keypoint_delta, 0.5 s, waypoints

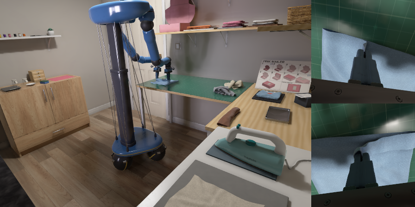R 125 521 2163, 0 100 0, -65 0 -76, 2. L -12 525 2289, -10 99 -11, 66 15 73, 2. Base. Camera 1380, -2 36 93, 100 6 0

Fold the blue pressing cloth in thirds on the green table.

R509486492497501496503501503 L494493495504499505511502511 B500500500
